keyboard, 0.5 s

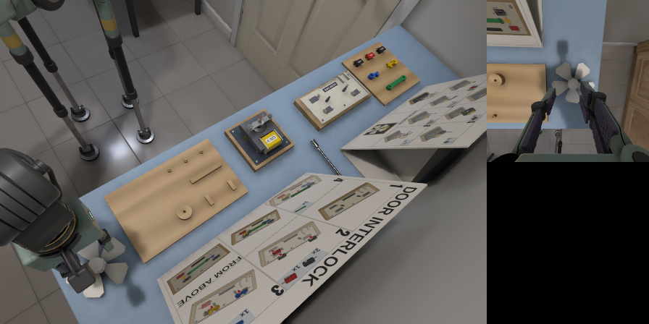R -175 542 62, 4 100 -9, -79 -2 -62, 42. Camera 642, 14 90 42, 99 -16 0

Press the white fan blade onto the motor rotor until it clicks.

> a10 f28 s9 i4 q2 j2
